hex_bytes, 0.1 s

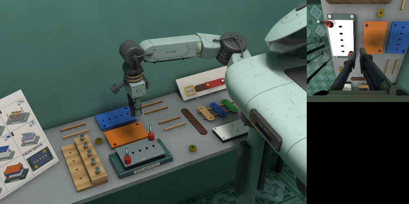R -100 832 1146, 0 100 -1, -41 1 91, 11. Base. Camera 1774, -3 57 82, 100 5 0

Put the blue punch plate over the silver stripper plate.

82294E87080B7FE80193F800800800
